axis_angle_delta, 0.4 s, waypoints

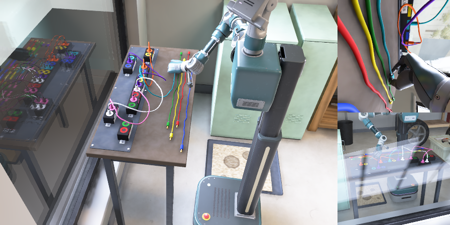R 412 -460 11, 13 -75 -65, 99 14 4, 8, tips 13 30 124, 15 64 125, 6 43 74, -10 40 66, -21 39 60. Base. Camera 196 1061 1120, 12 -72 -69, -99 -16 0

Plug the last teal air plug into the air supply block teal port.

position: -0.1 0.0 -0.5; rotation: 0.61 0.77 0.18 0.5; gripper: 0.0; thumb: 0.3 1.3 -0.3; index: 0.2 -1.4 -0.4; middle: 0.0 0.0 -0.5; ring: 0.0 0.0 -0.5; little: 0.1 0.1 -0.5
base: 0.0 0.0 0.0
